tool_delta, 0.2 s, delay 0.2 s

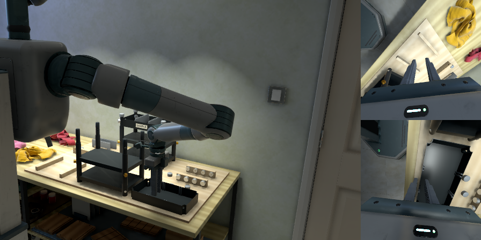R -72 645 1214, 0 100 -1, 43 1 90, 24. L -646 558 1519, 11 96 27, -49 -19 85, 32. Base. Camera 1511, 1 26 97, 100 -5 0

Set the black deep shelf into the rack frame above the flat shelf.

R500500505499501503499 L514558445519528479500 B500500500
